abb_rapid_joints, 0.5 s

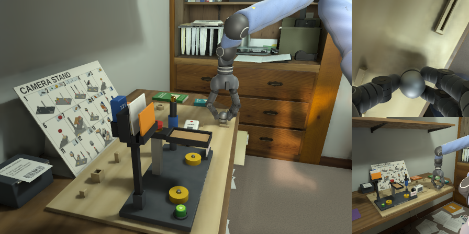R joints 43 140 -56 131 -67 25 -55, 198 -719 54, -2 1 -100, -88 48 2, 26, tips 0 -24 176, 15 24 178, -15 24 178. Torso joints 413. Base. Camera 913 -4 461, -51 -77 -39, -83 56 0
MoveAbsJ [43.1,140.1,-56.4,131.2,-66.7,24.8,-54.5], vmax, fine, tool0;
g_MoveTo 25.7;
Set_thumb [0.0,-24.3,176.1];
Set_index [15.2,23.6,177.7];
Set_middle [-15.2,24.0,177.8];
Set_torso [413.2];
Set_base [0.0,0.0,0.0];

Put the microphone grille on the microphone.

MoveAbsJ [37.3,139.3,-42.7,127.9,-70.7,32.7,-44.6], vmax, fine, tool0;
g_MoveTo 10.6;
Set_thumb [0.0,-7.3,170.1];
Set_index [15.2,10.0,173.7];
Set_middle [-15.2,11.4,173.6];
